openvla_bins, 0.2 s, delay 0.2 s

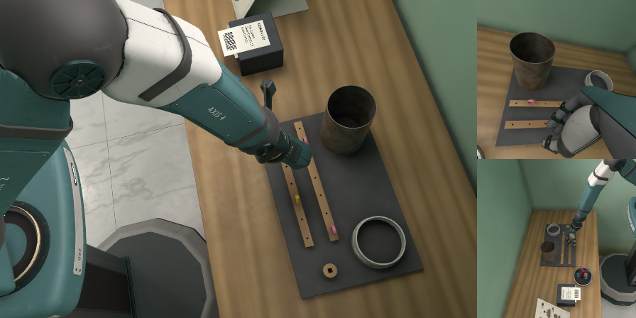R 83 -18 874, -24 -3 97, 89 39 23, 11, tips 14 28 125, 21 54 126, 5 54 125. Base. Camera 945, -8 -36 -93

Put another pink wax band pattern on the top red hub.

145 152 125 118 140 105 31 128 128 128 128 127 128 128 128 128 128 128 128
